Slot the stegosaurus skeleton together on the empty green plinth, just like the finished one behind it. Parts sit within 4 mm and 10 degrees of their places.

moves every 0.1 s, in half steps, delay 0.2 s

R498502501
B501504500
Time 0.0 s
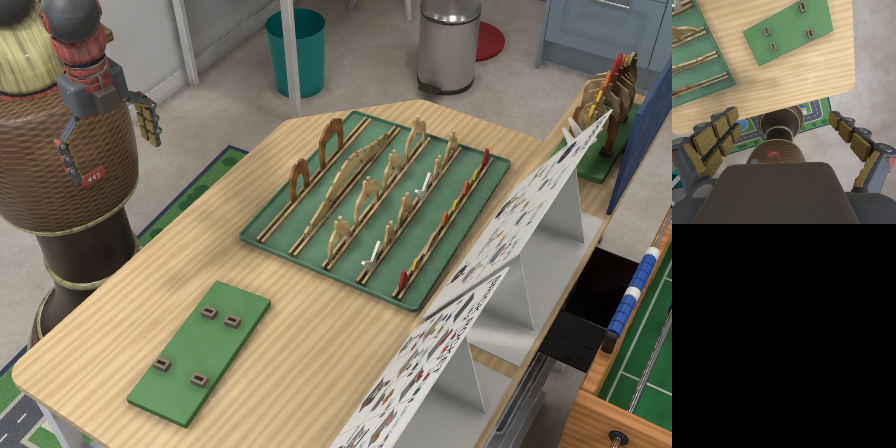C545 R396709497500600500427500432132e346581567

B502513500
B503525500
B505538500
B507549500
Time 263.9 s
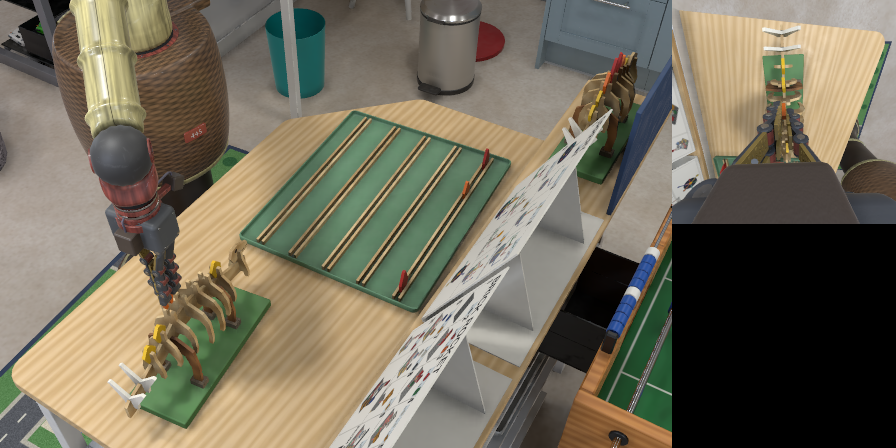C545 R419735447501600501410501544005e397626541

hold
hold
hold
R501500504
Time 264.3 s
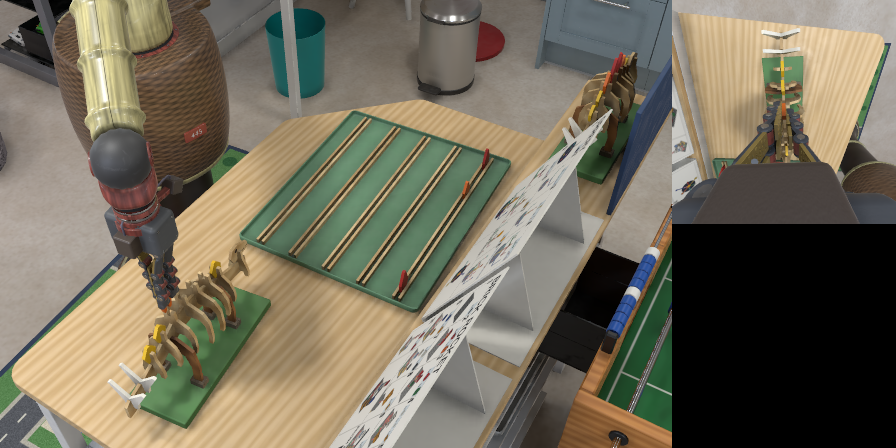C545 R419735446501600500410501544005e397626541

R503500505
R505500507
hold
hold
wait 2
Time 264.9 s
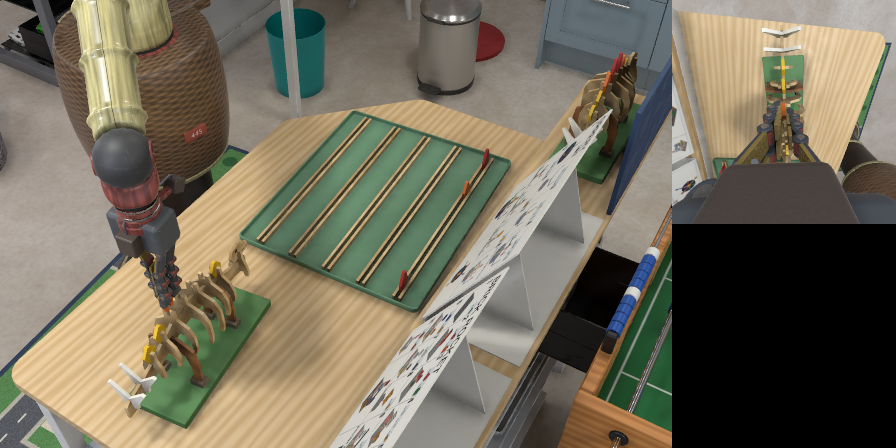C545 R419735447501600500410501544005e397626541

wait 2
R499502503
R497506502
R497510502
R499512503
R501510504
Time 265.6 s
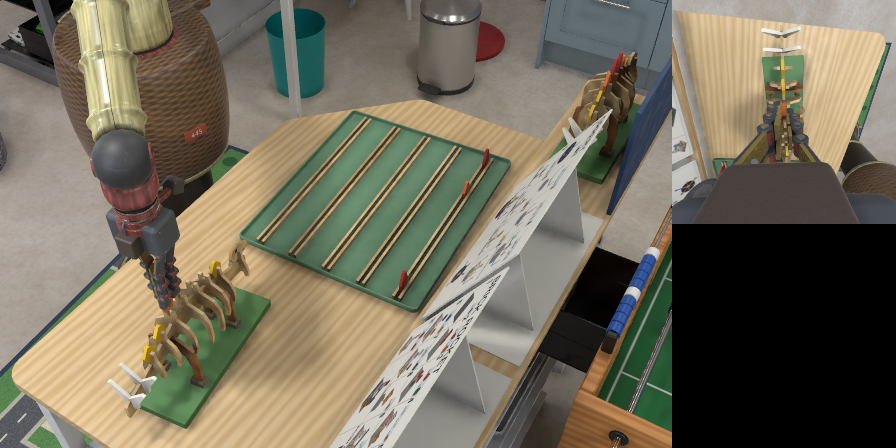C545 R419736447501600500410501544005e397626541

R501510504
R499510503
R499512503
R499514503
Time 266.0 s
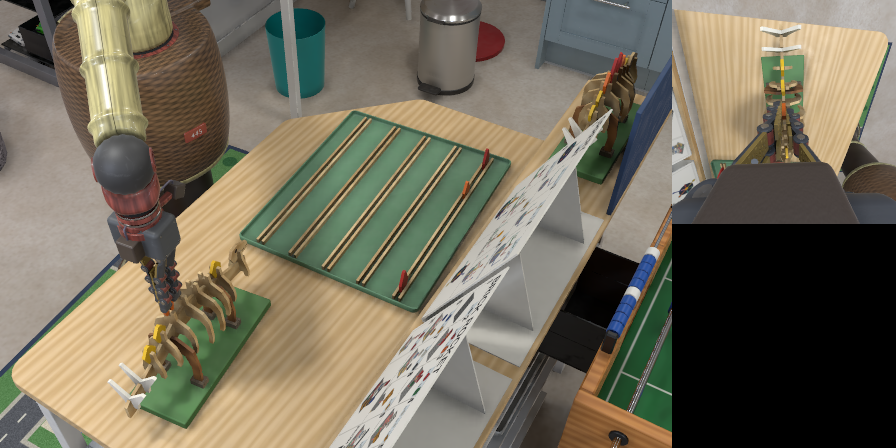C545 R419738447501600500410501544005e397627541

R499516503
R499516503
R501516504
R499516506
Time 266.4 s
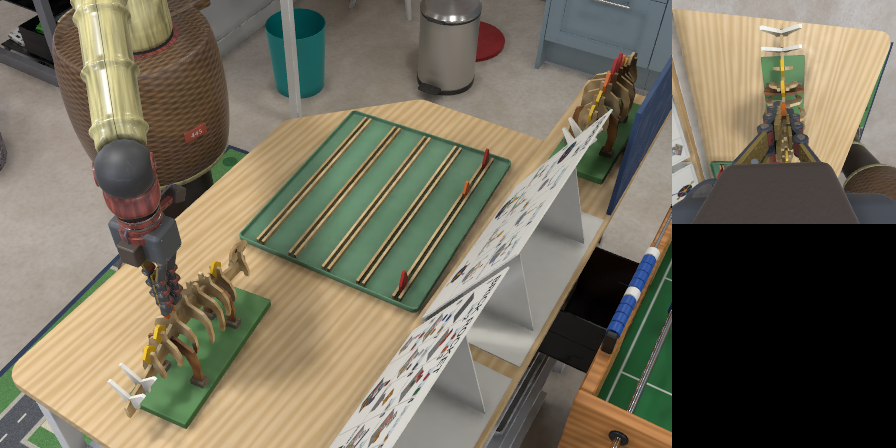C545 R419740447501600500410501544005e397628540

R499516506
R498514504
hold
hold
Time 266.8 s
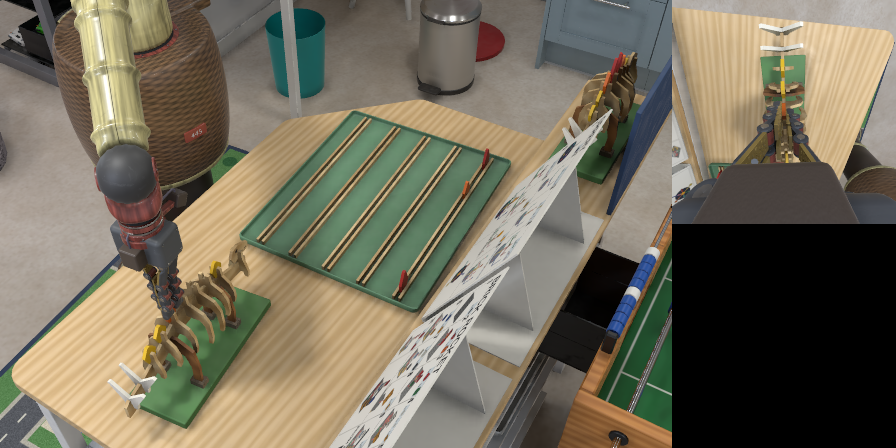C545 R419743447501600500410501544005e397629539

R501504504
R501502504500500500510
hold
hold
hold
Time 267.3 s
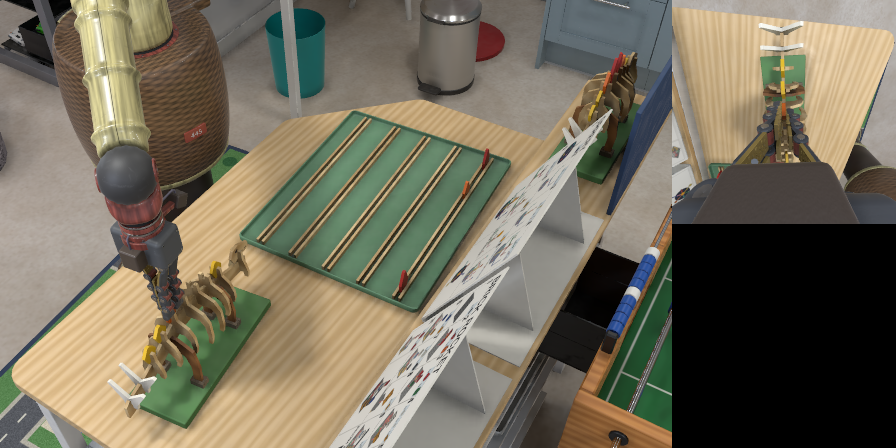C545 R419743447501600500410501544005e397629539

R498500504
hold
hold
hold
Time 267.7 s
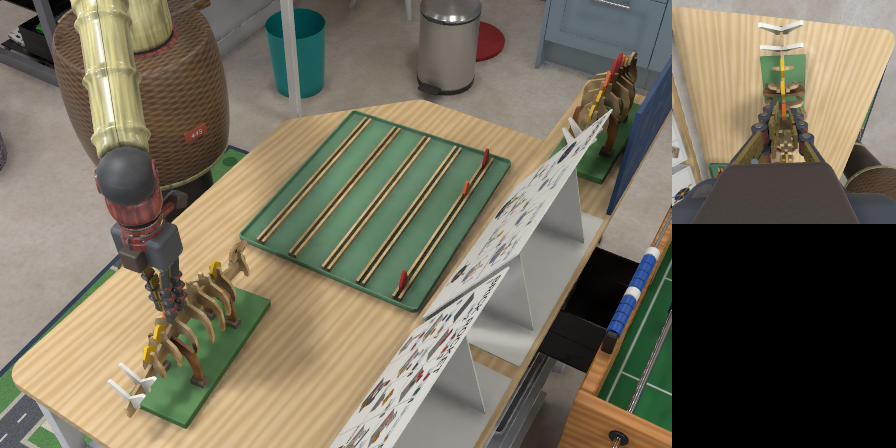C545 R419743447501600500410501544016e397629539

R502480503
R503458505
R515434514498500501500
R531426527
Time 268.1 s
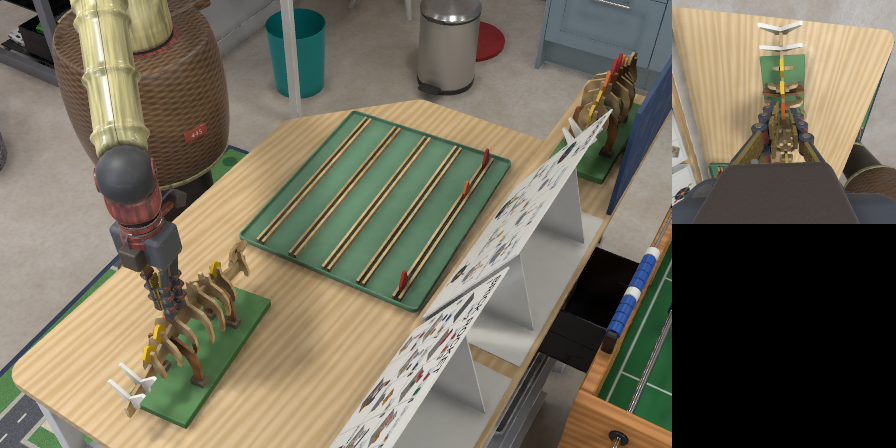C545 R419742447501600500410501544016e397629540

R558436545
R574462563500502500510
R586486570
R587496571503502501500
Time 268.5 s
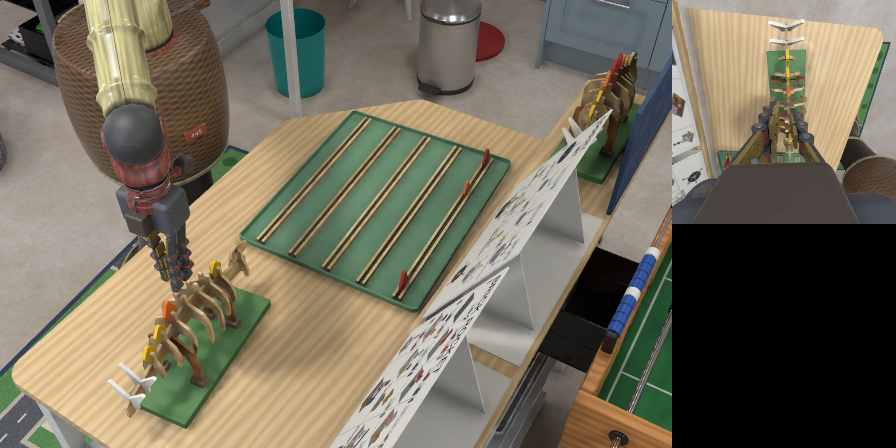C545 R425728452501600499410501544016e399619546

R587504571503502501500
R586508570500502500500
R586514572
R587516571
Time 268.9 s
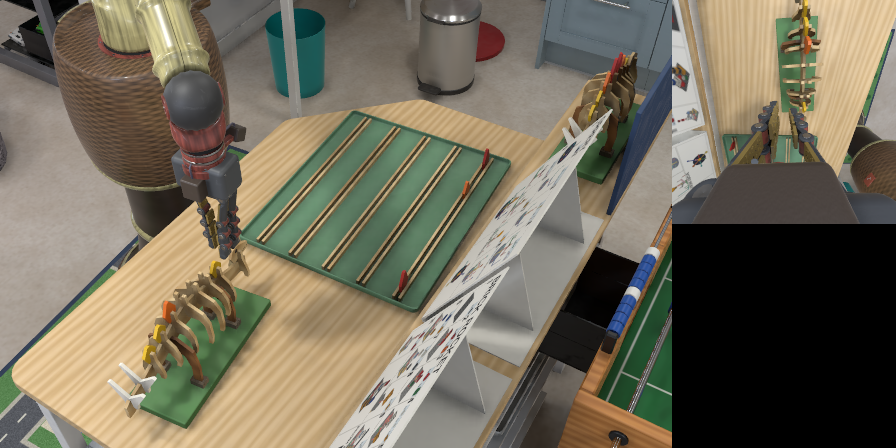C545 R444726467500600500411500546018e408613555

R586518570502502499500
R585522568
R583524569
R583524569
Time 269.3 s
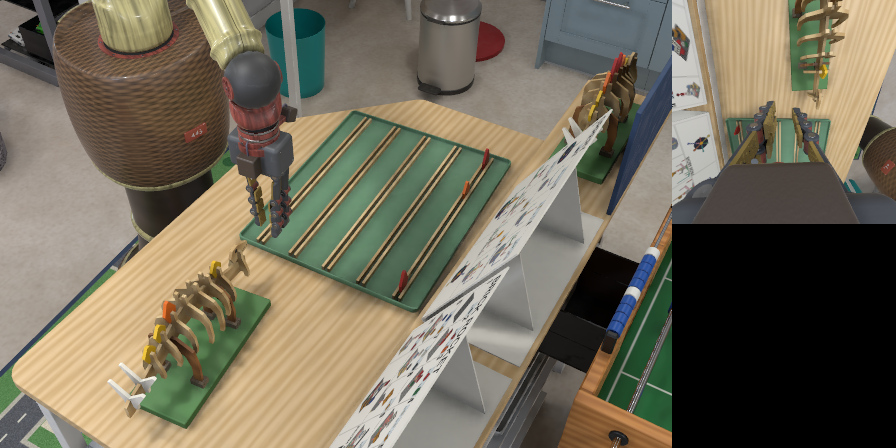C545 R463729482500600499411500546026e417611562

R583524569499502498500
R582528567
R582530567
R582530567
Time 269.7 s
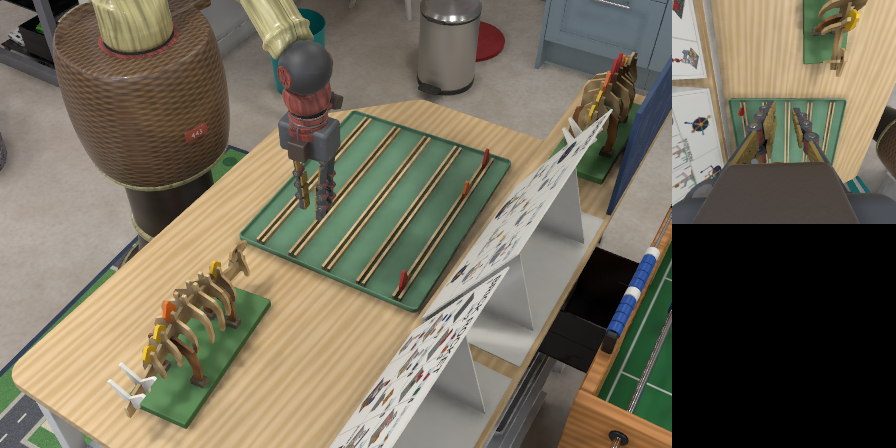C545 R481734496500600499412500547026e426612568

R582530567502502499500
R582532567
R581532566
R581534566
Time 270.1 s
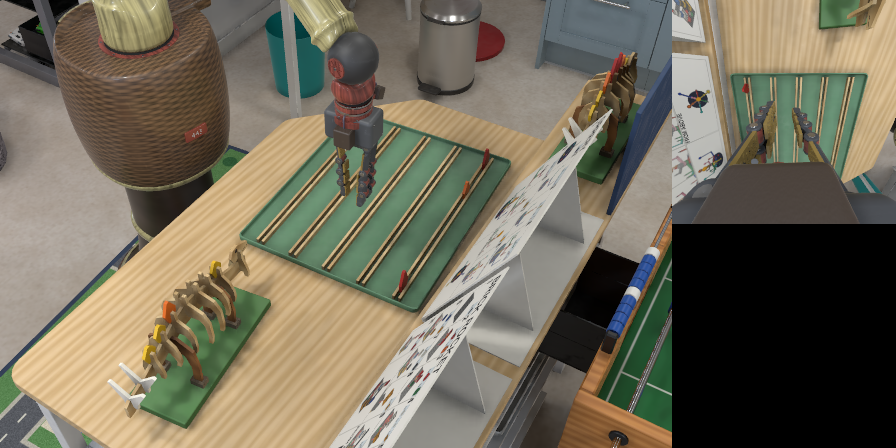C545 R500741510500600499412500548026e436616573

R581536566499502498500
R580536564
R580538564
R580538564
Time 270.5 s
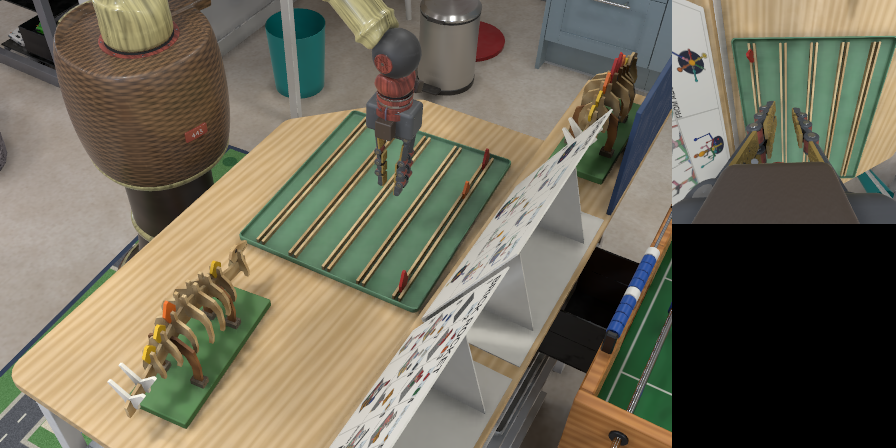C545 R518748525499600499413500549026e448622578

R578540565501502497500
R577540564
R576544562
R576546562
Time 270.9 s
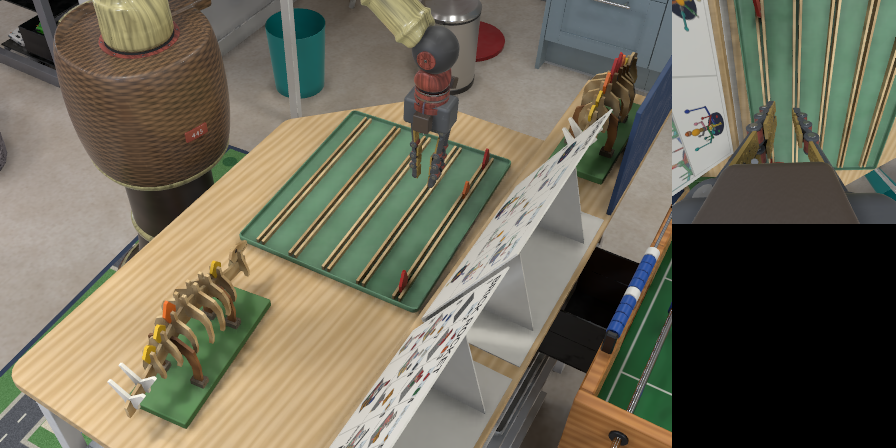C545 R536756539499600499413500550026e459631584

R574548559499502498500
R564548551
R544542536
R525534522
